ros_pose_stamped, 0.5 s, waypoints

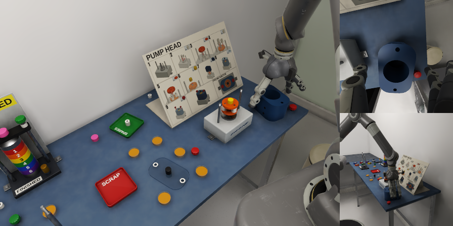R 552 -286 76, 0 0 -100, 4 -100 0, 152, tips 0 -91 177, 30 124 158, 0 88 179, -30 122 159. Base. Camera -13 329 703, 70 -23 -68, -37 -92 -7
pose: {position: {x: 0.5518, y: -0.2856, z: 0.0762}, orientation: {x: 1.000, y: 0.018, z: 0.001, w: 0.002}}
gripper: {position: 0.1523}
thumb: {thumb_x: 0.0000, thumb_y: -0.0905, thumb_z: 0.1771}
index: {index_x: 0.0303, index_y: 0.1238, index_z: 0.1577}
middle: {middle_x: 0.0000, middle_y: 0.0879, middle_z: 0.1793}
ring: {ring_x: -0.0303, ring_y: 0.1221, ring_z: 0.1589}
base: {forward: 0.0000, left: 0.0000, turn_left: 0.000}

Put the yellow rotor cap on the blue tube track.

pose: {position: {x: 0.5520, y: -0.2854, z: 0.0988}, orientation: {x: 1.000, y: 0.018, z: 0.001, w: 0.002}}
gripper: {position: 0.1299}
thumb: {thumb_x: 0.0000, thumb_y: -0.0766, thumb_z: 0.1758}
index: {index_x: 0.0303, index_y: 0.1242, index_z: 0.1573}
middle: {middle_x: 0.0000, middle_y: 0.0739, middle_z: 0.1779}
ring: {ring_x: -0.0303, ring_y: 0.1243, ring_z: 0.1571}
base: {forward: -0.0002, left: 0.0000, turn_left: 0.000}
